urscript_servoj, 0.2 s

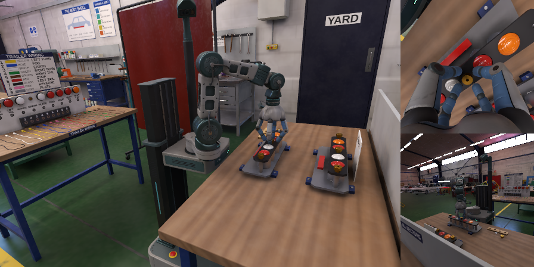R joints 46 -85 -2 118 0 65 36, 406 71 110, 0 0 -100, 100 6 0, 40, tips 0 -30 157, 29 0 158, 0 29 158, -30 0 158. Torso joints 536. Base. Camera 625 -943 524, -48 81 -35, 87 48 -7
servoj([0.8030, -1.4918, -0.0422, 2.0535, -0.0034, 1.1293, 0.6352])
rq_move(192)
set_thumb([0.000, -0.030, 0.157])
set_index([0.029, 0.000, 0.158])
set_middle([0.000, 0.029, 0.158])
set_ring([-0.030, 0.000, 0.158])
set_torso([0.536])
set_base([0.000, 0.000, 0.0000])

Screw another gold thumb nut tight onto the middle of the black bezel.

servoj([0.7980, -1.4861, -0.0444, 2.0561, -0.0048, 1.1298, 0.1376])
set_index([0.029, 0.000, 0.157])
set_middle([0.000, 0.030, 0.158])
set_base([0.000, 0.000, -0.0003])
